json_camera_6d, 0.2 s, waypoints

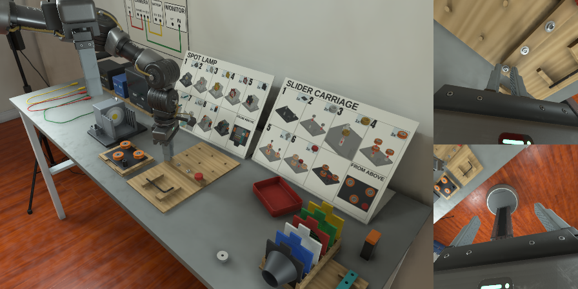R -208 -117 545, 0 83 55, 40 51 -76, 110. L -162 35 1118, 0 83 55, -26 53 -80, 20. Base. Camera 680, 0 -83 -55
{"right": {"position": [-0.208, -0.117, 0.545], "rotation": [0.917, -0.220, 0.332, 0.398, 0.507, -0.765], "gripper": 0.110}, "left": {"position": [-0.162, 0.035, 1.118], "rotation": [0.965, 0.143, -0.219, -0.262, 0.533, -0.804], "gripper": 0.020}, "base": [0.000, 0.000, 0.000]}

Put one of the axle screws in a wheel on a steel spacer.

{"right": {"position": [-0.209, -0.116, 0.545], "rotation": [0.917, -0.220, 0.331, 0.398, 0.507, -0.765], "gripper": 0.110}, "left": {"position": [-0.162, 0.037, 1.119], "rotation": [0.961, 0.152, -0.232, -0.277, 0.532, -0.800], "gripper": 0.000}, "base": [0.000, 0.000, 0.000]}
